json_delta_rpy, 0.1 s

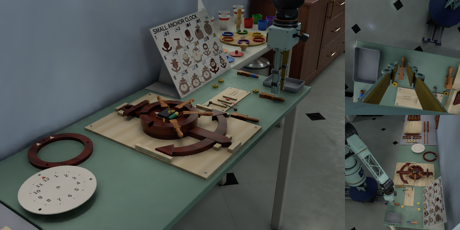R 684 -459 52, 0 0 -100, -4 100 0, 34. Base. Camera 175 898 657, 53 -71 -46, -80 -60 -1

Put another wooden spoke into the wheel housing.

{"arm": {"position": {"x": 0.2, "y": 0.3, "z": -3.4}}}
